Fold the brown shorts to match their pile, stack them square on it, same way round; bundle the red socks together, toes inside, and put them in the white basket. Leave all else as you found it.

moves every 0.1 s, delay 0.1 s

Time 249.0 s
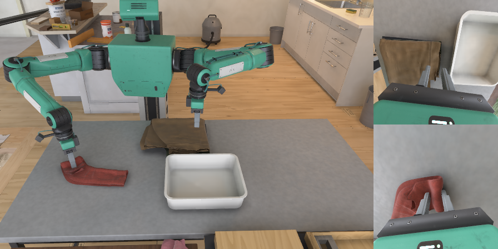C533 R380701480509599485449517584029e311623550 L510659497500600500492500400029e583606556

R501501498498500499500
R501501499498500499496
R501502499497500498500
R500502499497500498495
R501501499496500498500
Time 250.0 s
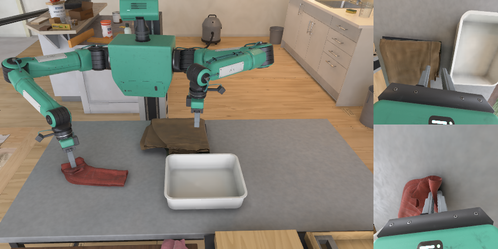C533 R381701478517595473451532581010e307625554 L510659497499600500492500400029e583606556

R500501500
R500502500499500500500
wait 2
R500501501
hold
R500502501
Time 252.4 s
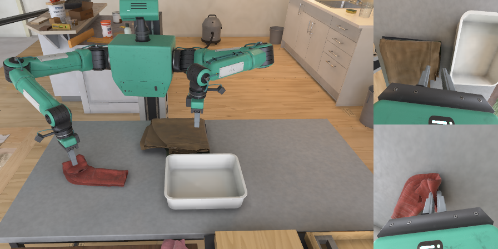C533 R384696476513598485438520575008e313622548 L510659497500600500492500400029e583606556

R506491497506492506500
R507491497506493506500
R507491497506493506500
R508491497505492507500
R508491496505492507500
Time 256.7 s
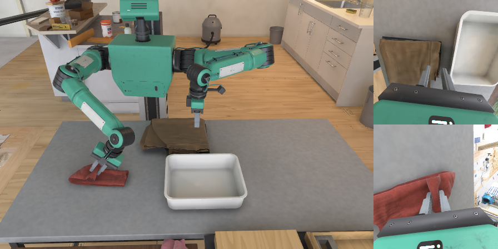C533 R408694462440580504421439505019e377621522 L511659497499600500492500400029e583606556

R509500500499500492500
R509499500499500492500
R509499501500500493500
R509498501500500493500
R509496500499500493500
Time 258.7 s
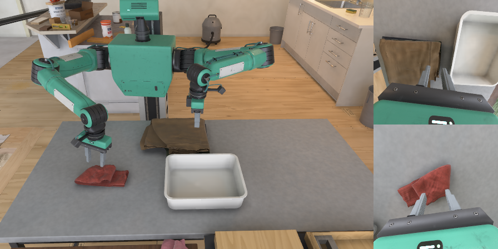C533 R410682462487599500405487530049e353615527 L511659497499600500492500400029e583606556

R484499502498508492500
R484499502497507492500
R483500503497507492500
R484502503498507492500
R485502503498507492500
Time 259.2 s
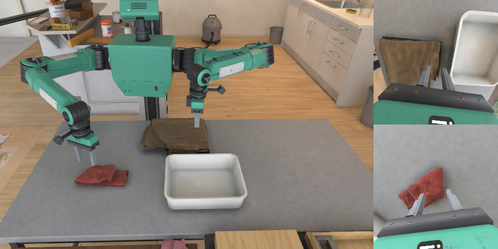C533 R402682463501600496410502543055e339617532 L511659497499600500492500400029e583606556

R487503503498507493500
R489503504498506494500
R492503504499504496500
R494502503499502497500
Re497501502
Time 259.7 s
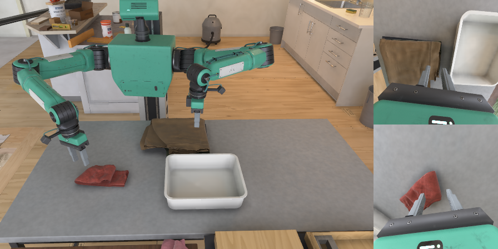C533 R396684464512599493416514552055e328620537 L510659497499600500492500400029e583606556

hold
hold
hold
R502499501
R504499501500498501500
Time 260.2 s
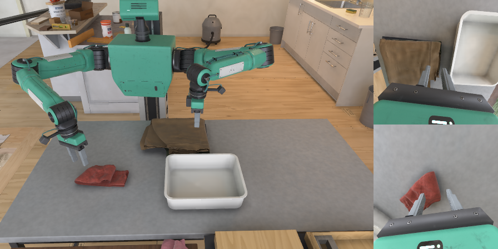C533 R396684464513599492416515552055e327620538 L511659497499600500492500400029e583606556

R507499501501497502500
R509498500501496503500
R512498500501494504500
R514498500501493505497
R515498500501493505500
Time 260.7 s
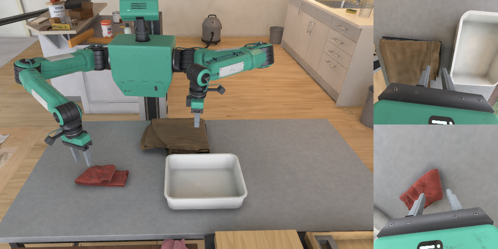C533 R400684464509599494413511547055e332619535 L510659497500600500492500400029e583606556

R516497500501492505500
R517498500502492505500
R517499500502492505500
R516499499501492505500
R516499499501492505500
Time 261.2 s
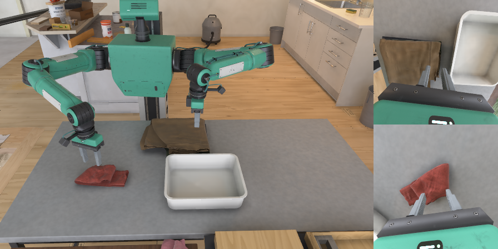C533 R409683463501600498406501534052e343618530 L511659497500600500492500400029e583606556

R516500500501492505500
R516502500501492505497
R515504500502492505497
R515506500502492505500
R513508500501492505500
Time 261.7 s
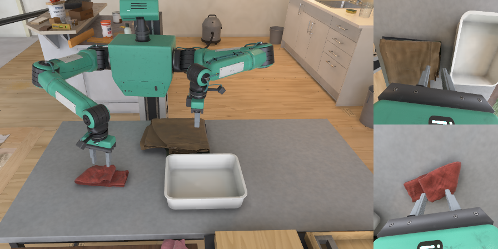C533 R417684462492600500403493522049e355618526 L511659497499600500492500400029e583606556

R511510500501493505500e522503496
R508513500501493504500
R506514500501494503500
R503515501
R502514501
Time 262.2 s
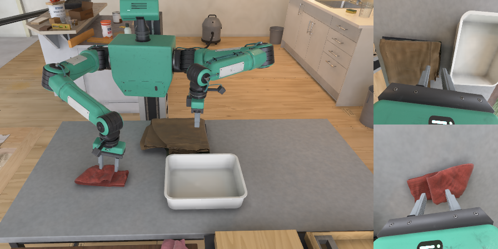C533 R423691462483599501402483507049e365620523 L511659497499600500492500400029e583606556

R501512501
R500510501
R499507501
R499505501
hold
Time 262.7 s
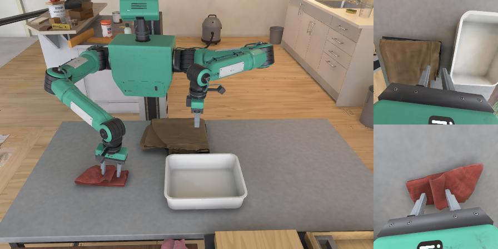C533 R424697462483599501402483506049e367623523 L511659497499600500492500400029e583606556

hold
hold
hold
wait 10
R498500501500500501495
R497500501500500502490
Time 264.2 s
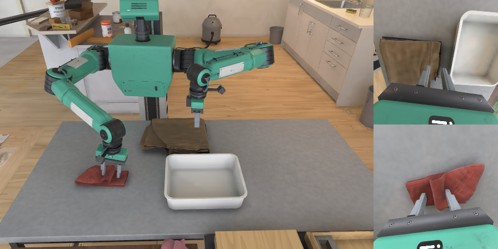C533 R424698462483599501402483506048e367624523 L511659497499600500492500400029e583606556

R496499501500500502500
R496499501500500502495
R496499502500500503500
R497499502500500503495
R497499501500500503500
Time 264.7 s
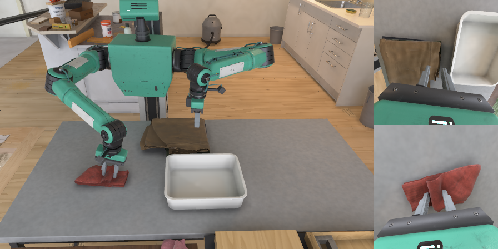C533 R422698462479598502402479506034e368623523 L511659497499600500492500400029e583606556

R497500501500500503493
R496500501500500504500
R496499502500500505496
R496499502500500506500
R496499501500500506495
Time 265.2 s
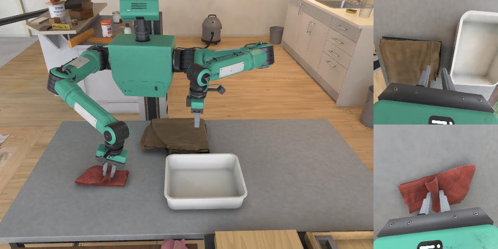C533 R421698462471596502405471506018e370623522 L511659497499600500492500400029e583606556

R496499501500500507500
R496499501500500508496
R497499501500500509500
R498498501500500508500
hold
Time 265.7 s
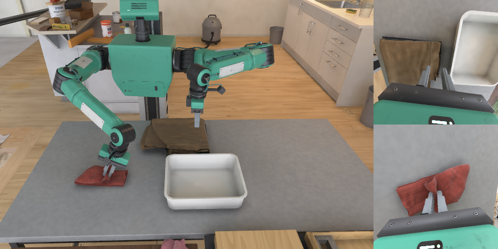C533 R420698462458591502410458506010e377623522 L511659497499600500492500400029e583606556

hold
hold
R499499501500500500497
R499499501
hold
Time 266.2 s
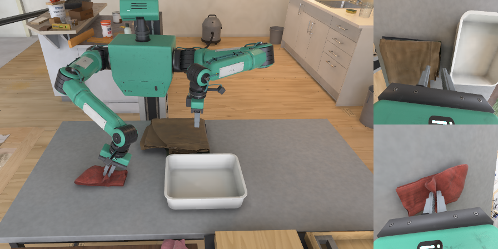C533 R419698462456590502411456506007e379623522 L510659497499600500492500400029e583606556

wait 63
R498500502
hold
hold
hold
hold
R499498501
R498497501
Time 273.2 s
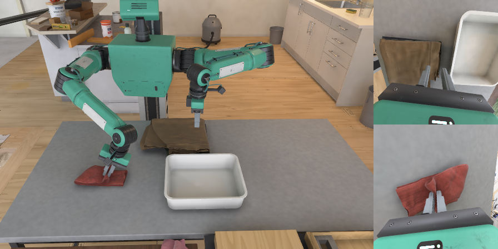C533 R419698462456590503411456506007e378623522 L511659497499600500492500400029e583606556

R497495501500500501500
R496494501
R496493502500500501500
R494492502500500501500
R493491502500500502500
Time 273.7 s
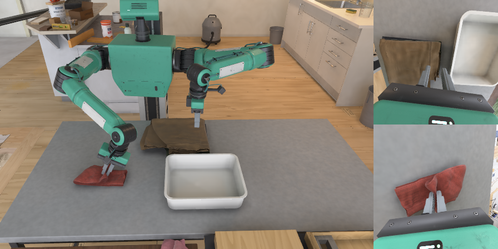C533 R418696462455589503411455506007e378621522 L511659497499600500492500400029e583606556

R492491502
R491491502500499502500
R490490502
R489491502500500502500
R488492502501501502500
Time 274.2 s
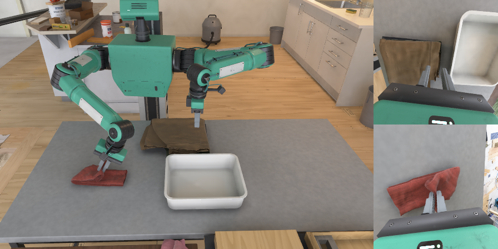C533 R414691462452588502412452505007e375618523 L511659497499600500492500400029e583606556

R488493502501500502500
R488493501500500502500
R488493502500500502500
R488493502500500502500
R487494502500500502500
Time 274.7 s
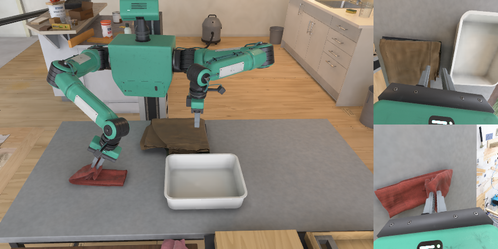C533 R408688463449586503414449505007e372616523 L511659497499600500492500400029e583606556

R487495502500500502500
R487496502500500502500
R487497502500500502500
R487498502500500502500
R487499502500500502500
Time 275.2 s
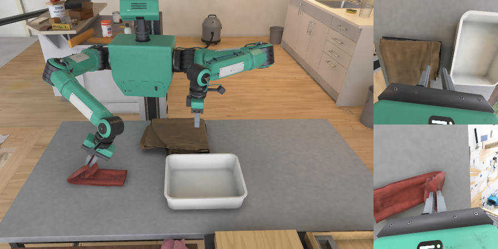C533 R402686463446584503416446505007e368614524 L511659497499600500492500400029e583606556

R487501502500500502500
R488504502500500502500
R493507501500500502500
R498509501500500502500
R503510501500500502500
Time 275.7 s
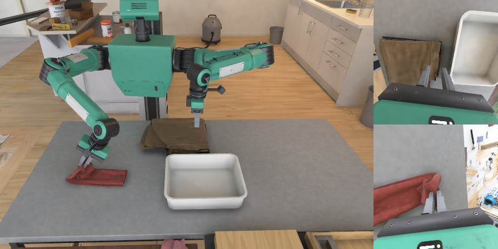C533 R396688464443582504418443505007e365614525 L510659497499600500492500400029e583606556

R506510501500499502500
R508508500
R509506500500500501500
R508505501500500502500
R507505501
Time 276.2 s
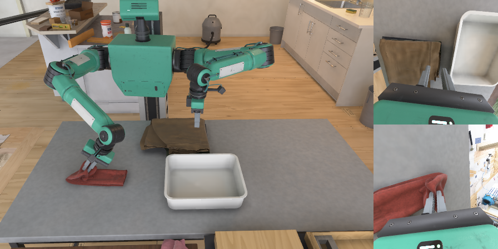C533 R400693463441580503420440504007e370618523 L511659497499600500492500400029e583606556

R506503500500500501500
R504502500
R503501501500500501500
R502501501
R502500501
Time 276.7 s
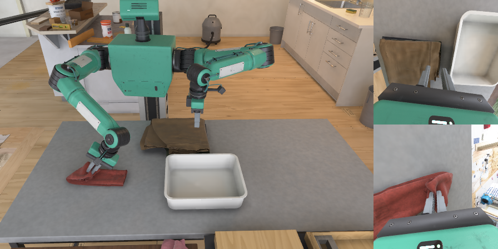C533 R403695463439579504421439504007e374620523 L511659497499600500492500400029e583606556

hold
hold
hold
R498497501
R497495502
R497493502500500499500
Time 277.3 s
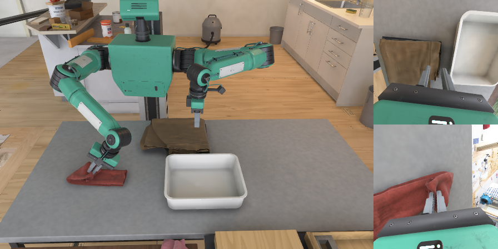C533 R404695463438579504421438504007e375620522 L511659497499600500492500400029e583606556

R497491501
R495489501499500498500e497492501
R494488502
R492488502500500498500
R492488502500500498500
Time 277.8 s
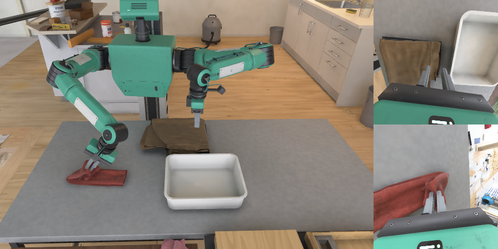C533 R402690463440580503420440504007e372616523 L511659497499600500492500400029e583606556

R491488502500500498500
R490489502500500498500
R489489502500501498500
R489490503500501498500
R488491503500500498500
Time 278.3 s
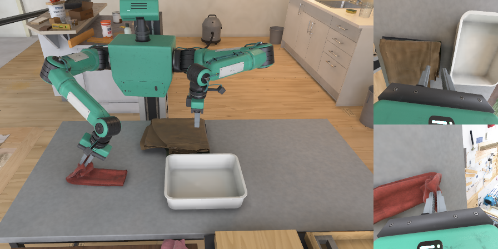C533 R397685464443582503418443504007e365612525 L511659497499600500492500400029e583606556

R488492502500500498500
R487492502500500498500
R487493502499500498500
R486494503499500498500
R487495503
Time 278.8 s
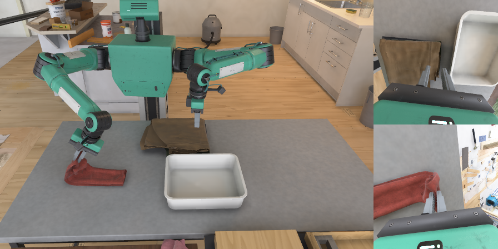C533 R391681465446584503416446505007e358609527 L511659497499600500492500400029e583606556

R486495502500500498500
R487495502
R488495503500500498500
R490497502
R492498502
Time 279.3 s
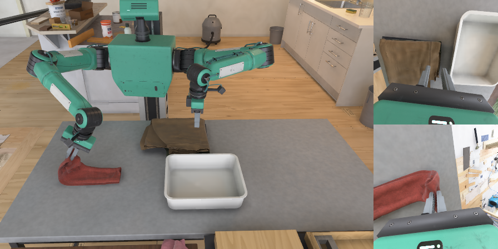C533 R385679466449586503414449505007e351607530 L511659497499600500492500400029e583606556

R495498502
R497498501
hold
hold
R499500502500500499500
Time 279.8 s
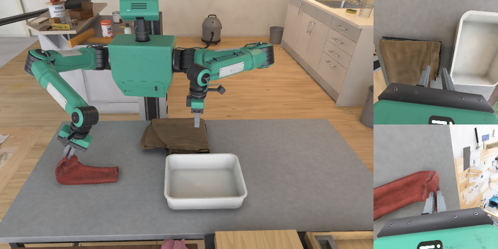C533 R383678466450586503414449505007e349607530 L511659497499600500492500400029e583606556

hold
R499499501
hold
hold
R499499501500500502500
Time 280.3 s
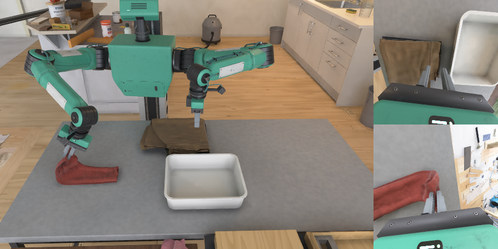C533 R383678466450587503413450505007e349607530 L511659497499600500492500400029e583606556

R497499501500500504500
R496499501500500507500
R496499502500500509500
R496499502500499510500
R495500501500499511500
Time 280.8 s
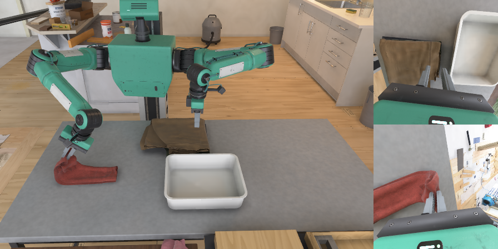C533 R381678466441581503419441504007e352607529 L511659497499600500492500400029e583606556

R495500501500499511500
R497500500500499510500
R498500500501499509500
R498500501500499508500
R498500501500499507500
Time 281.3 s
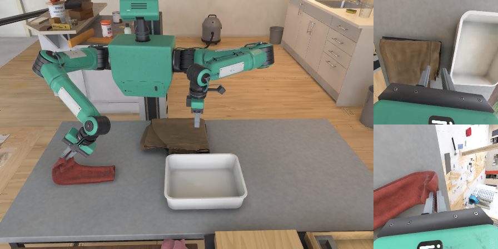C533 R380679465427569502431427502007e359607527 L511659497499600500492500400029e583606556

R498500501500499506500
R500502500500499506500
R502504500500500506500
R503505500500500505500
R503506500500499503500
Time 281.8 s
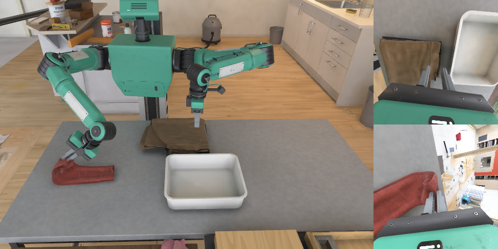C533 R380680465420560502440420501007e364609526 L511659497499600500492500400029e583606556

R504506500
R505506500500499501500
R506505500
R507505500500499500500
R508505500
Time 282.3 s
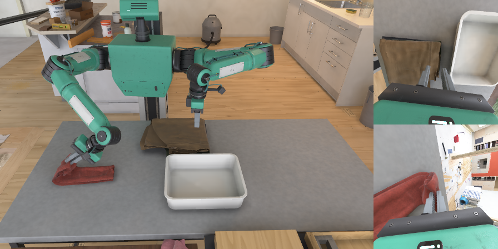C533 R383684464419558501442419500007e368612525 L511659497499600500492500400029e583606556

R509506501500499500500
R509505501500499500500
R509505500
R508505500499499500500
R508505500
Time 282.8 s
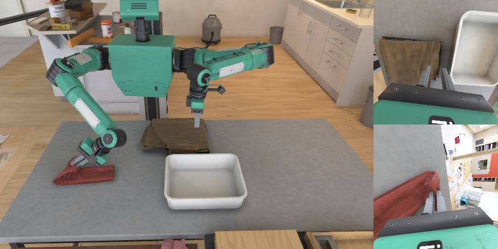C533 R388687464419558500442419500007e372615524 L511659497499600500492500400029e583606556

R507505501500498499500
R507505501
R506505501500499499500
R507505501
R506504501500499499500
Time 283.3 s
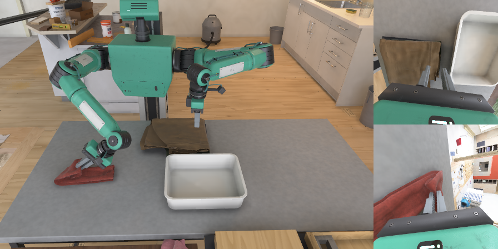C533 R393690464420559497441420498007e375617523 L511659497499600500492500400029e583606556

R506504501
R505504501500499498500
R505504501
R503503501
R502502501
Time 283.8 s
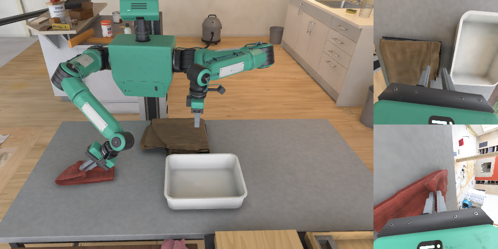C533 R396693464421561497439421498007e377618523 L511659497499600500492500400029e583606556

hold
hold
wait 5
R498497501500499499514
R496495501500499499526
R495493501
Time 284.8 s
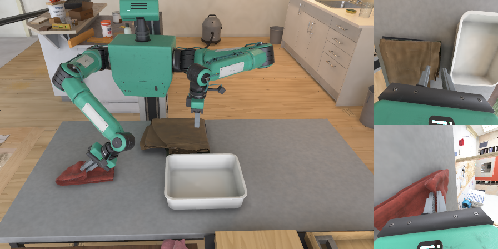C533 R396693464421561496439421497013e377619523 L511659497499600500492500400029e583606556

R495494501500500500509
R495493501
R495494501
R496495501
R498498501
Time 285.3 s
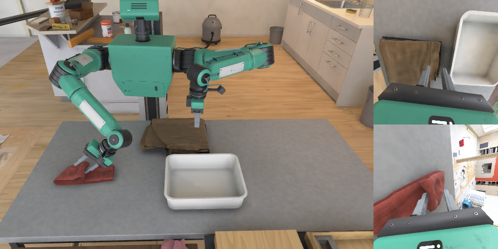C533 R394690463421562496438421497042e375616523 L511659497499600500492500400029e583606556

hold
hold
R501499501500500498500
R503499502500500496500
R506498502500500495500
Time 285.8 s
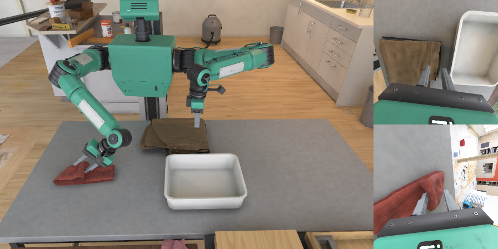C533 R394690463423563496437422497042e375616523 L511659497499600500492500400029e583606556

R508498502500500493500
R511498501500500491500
R513498502500500490500
R513498502501500489500
R513498502501500488500
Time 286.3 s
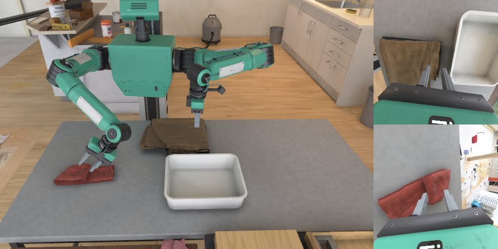C533 R400689464433574496426432497042e372615524 L511659497499600500492500400029e583606556

R514498502501500488500
R514497502500499488500
R514497502500500488500
R514497502501500488503e495499501
R514498503501500489500
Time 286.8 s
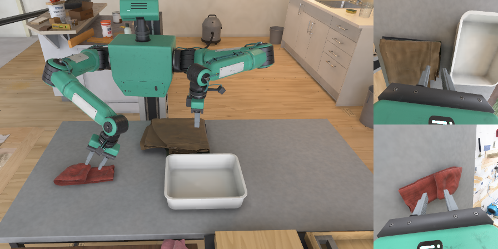C533 R408688464450587497413450496042e367615524 L511659497499600500492500400029e583606556

R514497502501500489500
R514498502501500488500
R514498502500500488500
R514499502500500488500
R514498502501500488500
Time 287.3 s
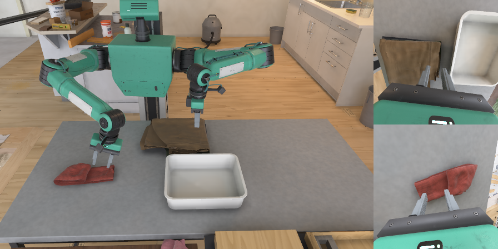C533 R416687465469595498405469495045e364615525 L511659497499600500492500400029e583606556

R513499502501500488500
R513500502500500489500
R512501501500500491500
R509501501500500492500
R507501501501500493500
